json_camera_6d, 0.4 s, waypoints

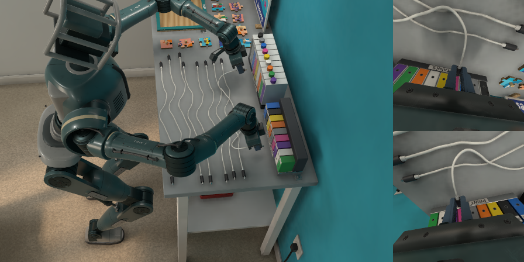R 219 52 1565, 31 52 80, -11 -81 57, 11. L 181 -255 1775, 31 52 80, -12 -81 58, 11. Base. Camera 1348, 3 -58 -81
{"right": {"position": [0.219, 0.052, 1.565], "rotation": [-0.943, 0.269, 0.194, -0.114, -0.812, 0.572], "gripper": 0.011}, "left": {"position": [0.181, -0.255, 1.775], "rotation": [-0.943, 0.276, 0.188, -0.122, -0.809, 0.575], "gripper": 0.011}, "base": [0.000, 0.000, 0.000]}

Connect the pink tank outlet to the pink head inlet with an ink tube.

{"right": {"position": [0.225, 0.050, 1.566], "rotation": [-0.943, 0.270, 0.195, -0.114, -0.812, 0.572], "gripper": 0.000}, "left": {"position": [0.187, -0.255, 1.775], "rotation": [-0.942, 0.275, 0.190, -0.122, -0.812, 0.571], "gripper": 0.000}, "base": [0.000, 0.000, 0.000]}
